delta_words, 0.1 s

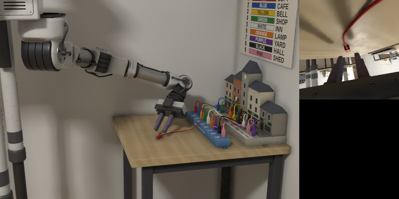R 43 480 1399, -40 59 -70, 87 0 -50, 26. Base. Camera 517, 0 25 97, 100 0 0

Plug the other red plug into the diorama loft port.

R left 1 down 11 near 2 tipaway 1 cw 1 tipright 1 close 7
